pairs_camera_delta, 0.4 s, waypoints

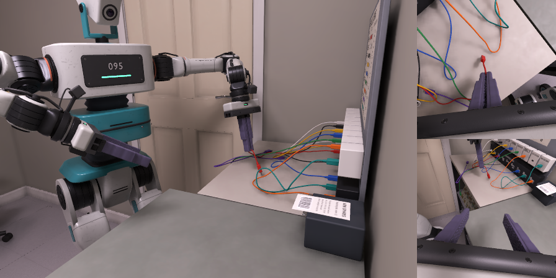R -180 45 699, 75 38 55, 51 21 -83, 80. L 142 31 953, 17 98 6, -84 18 -51, 3. Base. Camera 1193, -4 -96 -27

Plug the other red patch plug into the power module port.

L: position x=-25 y=+26 z=+51 rotation rx=-2.5 ry=-0.2 rz=-1.9 grip=-3 | base forward=+0 left=+0 turn_left=+0.0
